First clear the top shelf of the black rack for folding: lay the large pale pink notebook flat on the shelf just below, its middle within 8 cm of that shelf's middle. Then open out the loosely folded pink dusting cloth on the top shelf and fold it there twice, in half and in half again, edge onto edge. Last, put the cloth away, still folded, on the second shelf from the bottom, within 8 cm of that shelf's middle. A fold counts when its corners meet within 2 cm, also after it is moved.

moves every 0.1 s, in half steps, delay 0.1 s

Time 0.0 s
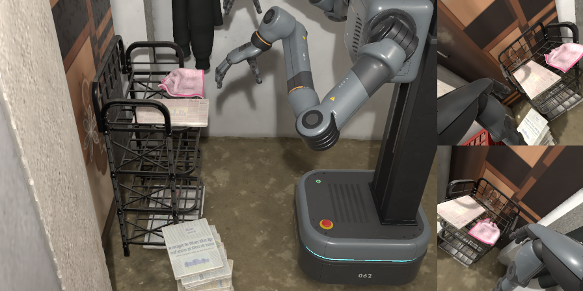C536 R519671690500600499400500504096t517487622i529606624m506607625r482607621e611678713 L513686587501600500600499496096t517513622i529394623m506393625r482393621e557675506

hold
R498504500502498500500t500506502i499494501m500494500r501494500
R496510499504494499500t500511502i499489501m500488500r501488500
R490520498511490498500t500512501i499488501m500488500r501488500
R484532497514484498500t500512500i499488500m500488500r501489500
R478542496519478497500t500510500i499488500m500488500r501488500
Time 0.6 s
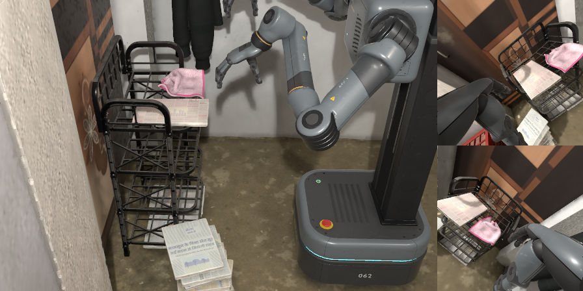C536 R517674690501600505400501498079t517499624i528594625m506595625r483595621e611677713 L513686587501600500600499496096t517513622i529394623m506393625r482393621e557675506

R477548494523476498500t500511500i499489500m500488500r501488500
R477550492527474498500t500512500i499489500m500488500r501488500
R479552490527472496500t500505500i500498500m500499500r500495500
R481550491527472496500t501517498i499492499m500496499r500496500
R484548489525472496500t500501500i500498500m500497500
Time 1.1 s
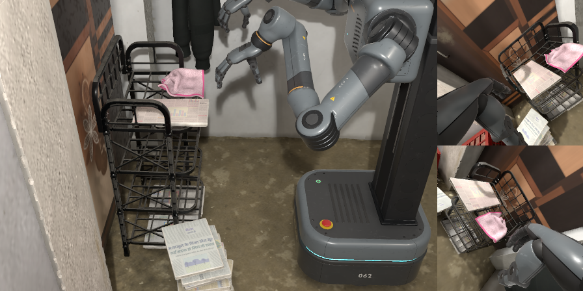C536 R511688689500596527403507475050t517513624i527580625m506581625r485579621e611674716 L513686587501600500600499496096t517513622i529394623m506393625r482393621e557675506

R488546486525472496500t500501500i500497500m500498500
R491544484525472496500i500501500m500498500
R491540482525472498500m500499500
R493540483525472498500
R493540481525472496500
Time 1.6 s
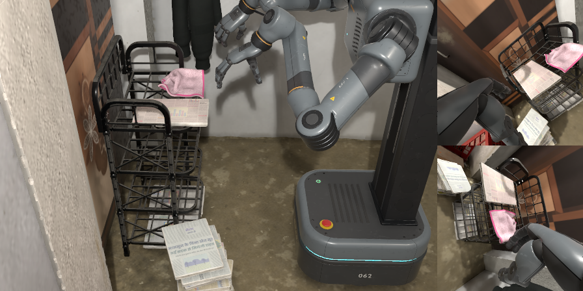C536 R508699686493587548413518454043t517517624i526577625m506577624r485578621e608671717 L513686587501600500600499496096t517513622i529394623m506393625r482393621e557675506

R495538479525472496500
R497534479525472496500
R498534477525470498500
R498532475525470498500
R498532473525472496500
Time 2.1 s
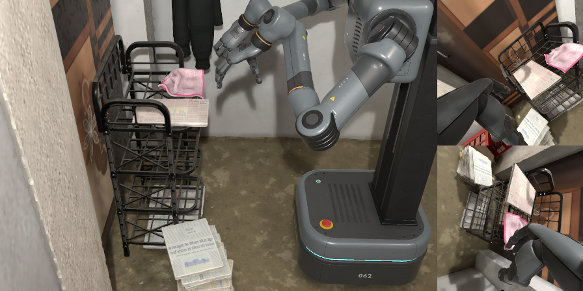C536 R507709681479574564428533439043t517517624i526577624m506577624r485578621e604669718 L513686587501600500600499496096t517513622i529394623m506393625r482393621e557675506

R498530473523472496500
R501530472523472498500
R501526470525472498500
R501526470525472498500
R499524469525470498500
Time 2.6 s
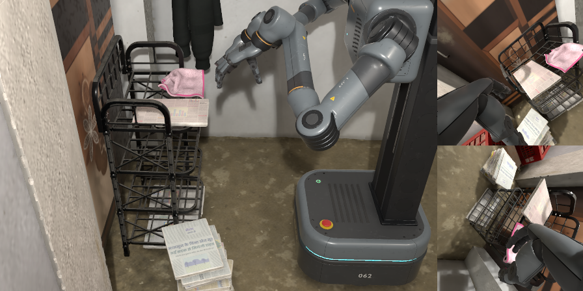C536 R506716673463559572446550432044t517517624i526577624m506577624r485578621e600671716 L513686587501600500600499496096t517513622i529394623m506393625r482393621e557675506

R501524468525470498500
R500522465525472498500
R500522465523472498500
R500522464523470498500
R500520464524470500500
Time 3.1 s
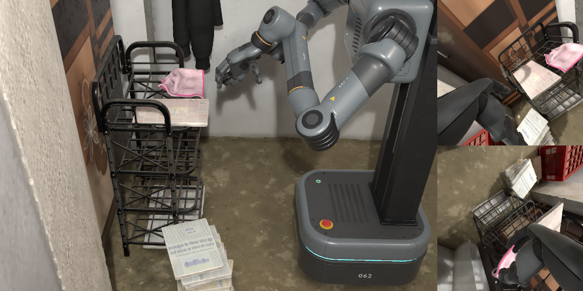C536 R506722664444543571466566433044t517517624i526577624m506577624r485578621e595674713 L513686587501600500600499496096t517513622i529394623m506393625r482393621e557675506

R498518461524470500500
R497518461524472500500
R498518461524472500500
R499518459524470500500
R497516457522470500500
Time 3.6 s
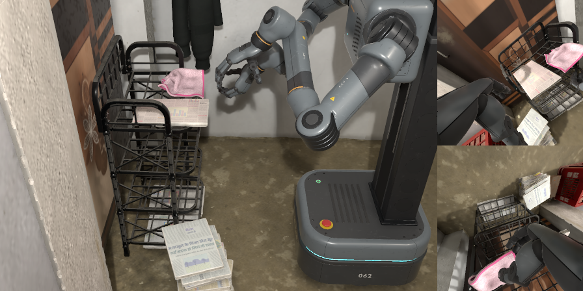C536 R505726653425527561482580443044t517517624i526577624m506577624r485578621e590677709 L513686587501600500600499496096t517513622i529394623m506393625r482393621e557675506

R495516457522472500500
R495516457524470500500
R496514455524470502500
R496514455524470502500
R496514455524470502500
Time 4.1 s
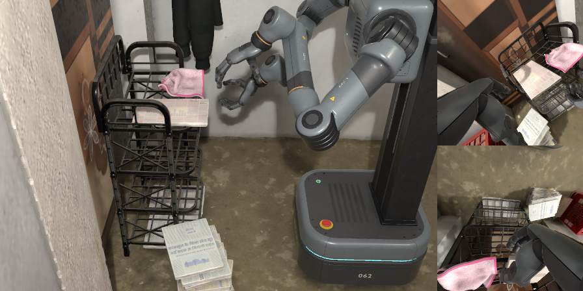C536 R503730641411514543495591459044t517517624i526577624m506577624r485578621e584680704 L513686587501600500600499496096t517513622i529394623m506393625r482393621e557675506

R496514455524470502500
R496514453522470502500
R496514453522470504500
R496512453524470504500
R498512455522474504500
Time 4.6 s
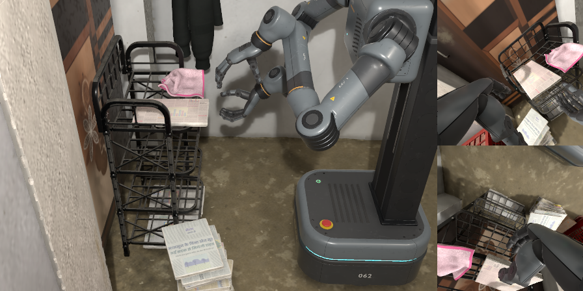C536 R502733627402504518500598479044t517517624i526577624m506577624r485578621e578681699 L513686587501600500600499496096t517513622i529394623m506393625r482393621e557675506

R497510461520476503500
R497508469514482502500
R497504481510488502500
R500502490504492501500
hold
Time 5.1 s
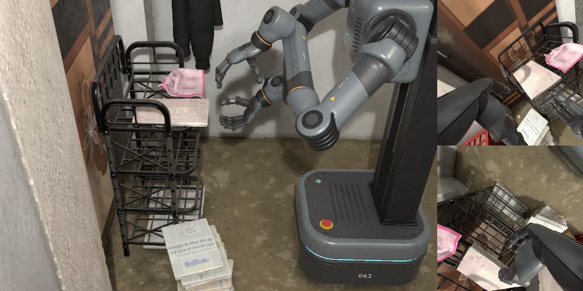C536 R501735618400500501500600493044t517517624i526577624m506577624r485578621e573682694 L513686587501600500600499496096t517513622i529394623m506393625r482393621e557675506

R500500500
hold
Rr500499500
R494500499t500505500i500495500m500495500r500495500
R484500499
R469498501m500495500r500495500
R457498501t500504500i500496500m500495500r500495500
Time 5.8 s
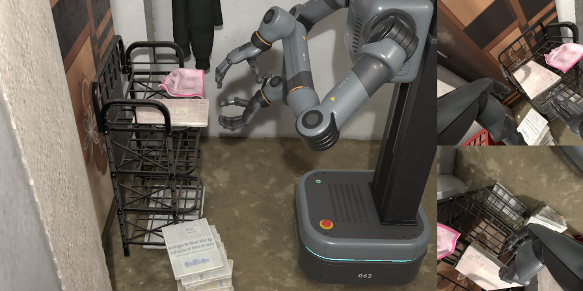C536 R500735618400500500500600493037t517520624i526573625m506574624r485574621e572682694 L513686587501600500600499496096t517513622i529394623m506393625r482393621e557675506

R447500501t500504500i500496500m500496500r500496500
R443500500t500504499i500498500m500499500
R449498501t501514497i499493499m500496499
R461500502t500503500i500499500m500499500
R474498500t500508498i500495499m500497499
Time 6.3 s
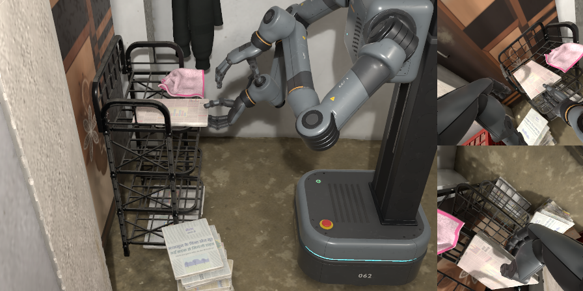C536 R486735618400500501500600493024t517528623i525568624m506569624r485569621e568680691 L513686587501600500600499496096t517513622i529394623m506393625r482393621e557675506

R482500501t499494502i500502501m500501501
R490500500t499494501
hold
hold
Rt500501500i500498500m500499500r500499500
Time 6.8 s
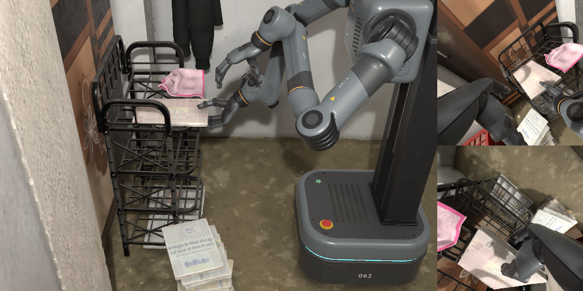C536 R482735618400500500500600493025t517526624i525567625m506568625r485569621e566680689 L513686587501600500600499496096t517513622i529394623m506393625r482393621e557675506

Rt500506500i499494500m500494500r500495500
Rr500495500
Rt500505500i499493500m500494500r500494500
Rt500504500i500497500m500494500r500494500
Rt500504500i500499499m500499499r501494500
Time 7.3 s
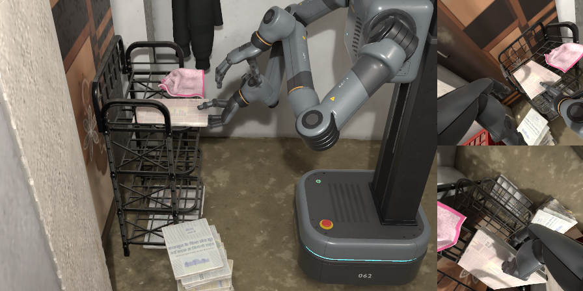C536 R482735618400500500500600493014t517532624i525562626m506562625r486563621e566680689 L513686587501600500600499496096t517513622i529394623m506393625r482393621e557675506

Rt500504500m500500499r501494500
R500498500500502500500t501508498i499492498m500496498r500498499
Rt503521492i499484495m500491497r500494498
R500498500500500500500t505532484i498478491m500487495r501492497
Rt505534482i498478490r501493497
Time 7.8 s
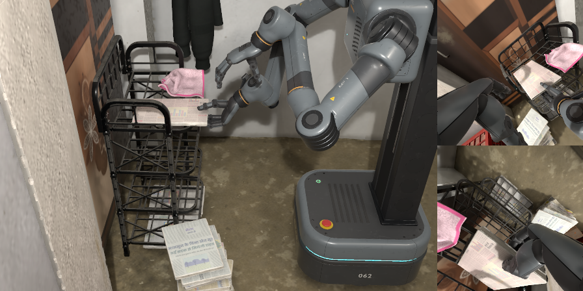C536 R482735618400500501500600494009t517534623i525559625m506560624r486559622e566680689 L513686587501600500600499496096t517513622i529394623m506393625r482393621e557675506

Ri498478490m500488495
Rt505534483i498478491
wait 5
R500496500
hold
hold
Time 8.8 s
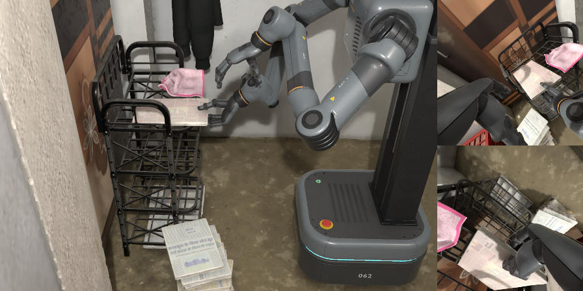C536 R482735618400500501500600494008t516534623i525559625m506559624r486559621e566680689 L513686587501600500600499496096t517513622i529394623m506393625r482393621e557675506

hold
R502494500501500504500
R504490501502502511500
R510484502505502517500
R517480505508504522500
R530474505508504524500m500490496r500496498
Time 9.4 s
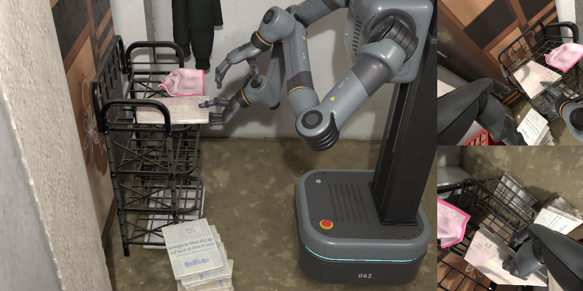C536 R483732619400492502492600497008t517533623i525559625m506558624r486558620e566681689 L513686587501600500600499496096t517513622i529394623m506393625r482393621e557675506

R544472505506502525500e513504508
R559476508505502521500
R578482509503502517500m500491497r500498499
R592490508
R598492509501500508500
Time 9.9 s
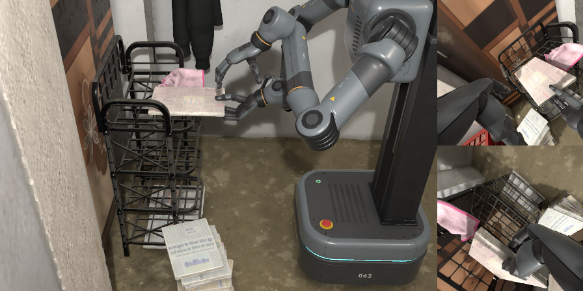C536 R499727621403477504477597501009t517533623i525558625m506558624r486557620e572682693 L513686587501600500600499496096t517513622i529394623m506393625r482393621e557675506

R602496509
R606498510e539510521
R608498508e538510517
R606498508e540510513
R594498508
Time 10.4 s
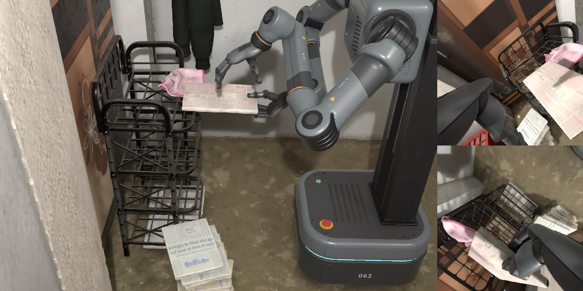C536 R527726624403476504476597501009t517533623i525558625m506558624r486558620e583685699 L513686587501600500600499496096t517513622i529394623m506393625r482393621e557676506

R580500508
R556500503
R536500502
R518498501
hold
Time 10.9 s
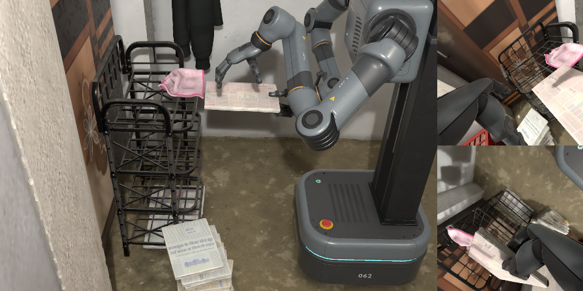C536 R543726626403476504476597501009t517533623i525558625m506558624r486558620e591686701 L513686587501600500600499496096t517513622i529394623m506393625r482393621e557675506

hold
hold
R498498500501500504500t505536482m500492497r500499500
hold
R500504500e496506499 L500506500e500506500
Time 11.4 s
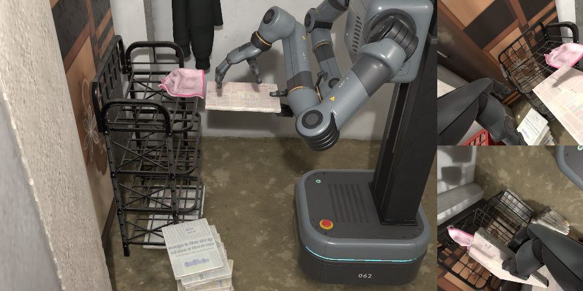C536 R543726626403475504475597501009t517533623i525558625m506558624r486558620e591687701 L513686587501600500600499496096t517513622i529394623m506393625r482393621e557675506

R500516500499500504500e496516499 L500516500e500518500
R500528500e498530500 L500528500e500530500
R500538500e500538500 L502538500e500538500
R500546500e500544498 L502548500e502544498
R500548500e500544498 L500552500e505544497
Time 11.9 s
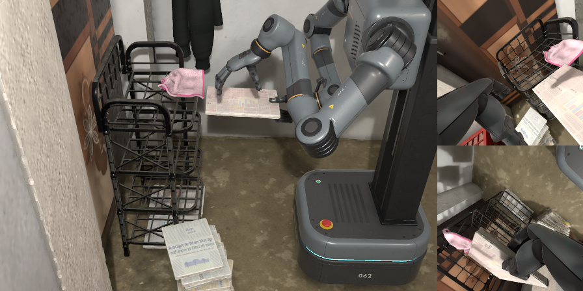C536 R543734626403475504475597501009t517533623i525558625m506558624r486558620e591692701 L513693587501600500600499496096t517513622i529394623m506393625r482393621e558681506

R500544498e500542498 L500546498e502542498
R500536498e500540500 L500538498e500540500
R500536500e500540500 L502538500e500540500
R500538502e500540500 L502540500e500540500
R500538500e500540500 L500538500e498540500
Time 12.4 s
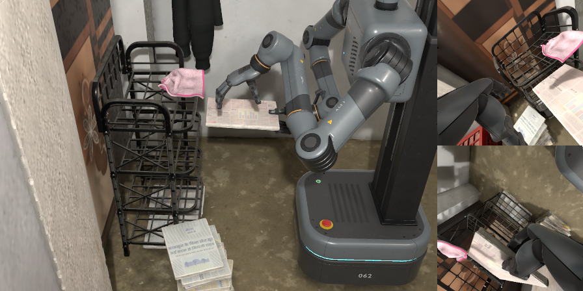C536 R543745626403475504475597501009t517533623i525558625m506558624r486558620e591703701 L513705587501600500600499496096t517513622i529394623m506393625r482393621e558692506

R500538500e498540500 L500538500e500540500
R500536500e498540500 L500538500e498540500
R500540500e500542500 L502542500e500542500
R500538500e500542500 L500540500e500542500
R500538500e500540500 L500538500e500542500
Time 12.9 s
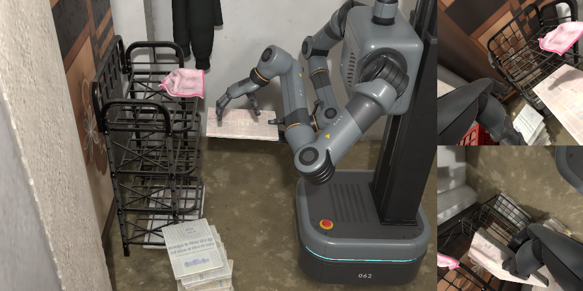C536 R543756626403475504475597501009t517533623i525558625m506558624r486558620e591714701 L513716587501600500600499496096t517513622i529394623m506393625r482393621e558703506

R500536500e500540500 L500538500e500540500
R500538500e500540500 L502540500e500540500
R500538500e498540500 L502540500e500540500
R500534500e498538502 L500534500e498538500
R500524500e497536504 L500526500e493536503
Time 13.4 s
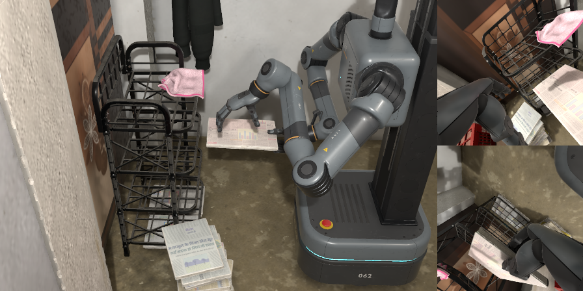C536 R543767626403475504475597501009t517533623i525558625m506558624r486558620e591725701 L513727587501600500600499496096t517513622i529394623m506393625r482393621e558714506

R500514500e500526502 L500516500e495524503
hold
hold
Rm500493498
Rt504537481
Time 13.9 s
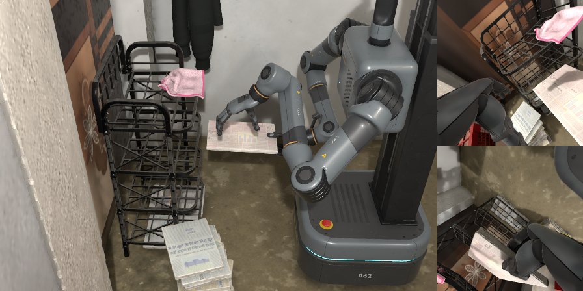C536 R543770626403475504475597501009t517533623i525558625m506558624r486558620e591730701 L513729587501600500600499496096t517513622i529394623m506393625r482393621e557719506

hold
R494498501
R483498507
R467498517501500506500
R449498528
